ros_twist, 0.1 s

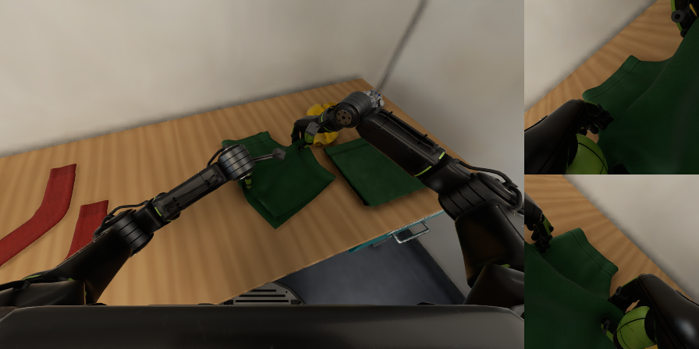R 554 -129 906, -4 5 -100, 82 57 -1, 3, tips 18 43 122, 22 61 126, 5 60 125, -13 55 122, -27 56 109. L 476 51 859, 2 -6 -100, -97 -23 0, 75, tips 15 -2 125, 21 -92 125, 4 -92 125, -13 -93 122, -27 -93 108. Base. Head 0 54. Camera 96 -1 1388, 58 0 -81, 0 -100 0

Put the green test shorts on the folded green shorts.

right_twist: {linear: {x: 0.000, y: 0.000, z: 0.000}, angular: {x: 0.00, y: 0.00, z: 0.00}}
right_gripper: {position: 0.000}
right_thumb: {thumb_x: 0.000, thumb_y: 0.000, thumb_z: 0.000}
right_index: {index_x: 0.000, index_y: 0.000, index_z: 0.000}
right_middle: {middle_x: 0.000, middle_y: 0.000, middle_z: 0.000}
right_ring: {ring_x: 0.000, ring_y: 0.000, ring_z: 0.000}
right_little: {little_x: 0.000, little_y: 0.000, little_z: 0.000}
left_twist: {linear: {x: 0.001, y: 0.002, z: -0.034}, angular: {x: 0.00, y: 0.00, z: 0.00}}
left_gripper: {position: 0.085}
left_thumb: {thumb_x: 0.000, thumb_y: 0.000, thumb_z: 0.000}
left_index: {index_x: 0.000, index_y: 0.000, index_z: 0.000}
left_middle: {middle_x: 0.000, middle_y: 0.000, middle_z: 0.000}
left_ring: {ring_x: 0.000, ring_y: 0.000, ring_z: 0.000}
left_little: {little_x: 0.002, little_y: -0.014, little_z: -0.003}
cmd_vel: {linear: {x: 0.000, y: 0.000}, angular: {z: 0.00}}
head: {pan: 0.00, tilt: 0.00}
